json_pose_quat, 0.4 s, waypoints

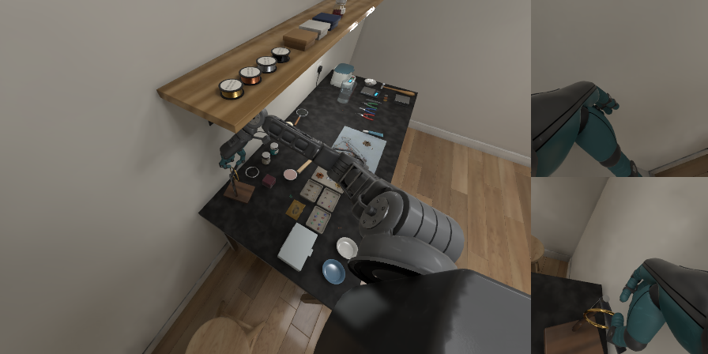R 513 -399 211, 5 5 -100, 57 82 7, 10, tips 18 29 107, 18 65 107, 6 43 71, -10 41 62. L 554 319 265, 1 0 -100, -100 0 -1, 96, tips 15 12 123, 21 -106 124, 4 -106 125, -13 -107 122. Base. Head -63 55. Camera 193 -64 773, 26 -51 -82, -89 -46 0
{"right": {"position": [0.513, -0.399, 0.211], "rotation": [0.015, 0.297, 0.954, 0.033], "gripper": 0.010, "thumb": [0.018, 0.029, 0.107], "index": [0.018, 0.065, 0.107], "middle": [0.006, 0.043, 0.071], "ring": [-0.010, 0.041, 0.062]}, "left": {"position": [0.554, 0.319, 0.265], "rotation": [0.004, -0.707, 0.707, 0.000], "gripper": 0.096, "thumb": [0.015, 0.012, 0.123], "index": [0.021, -0.106, 0.124], "middle": [0.004, -0.106, 0.125], "ring": [-0.013, -0.107, 0.122]}, "base": [0.000, 0.000, 0.000], "head": [-1.091, 0.962]}

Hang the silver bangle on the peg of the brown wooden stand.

{"right": {"position": [0.488, -0.461, 0.215], "rotation": [0.012, 0.250, 0.968, 0.018], "index": [0.018, 0.065, 0.108], "middle": [0.006, 0.043, 0.074], "ring": [-0.010, 0.041, 0.066]}}
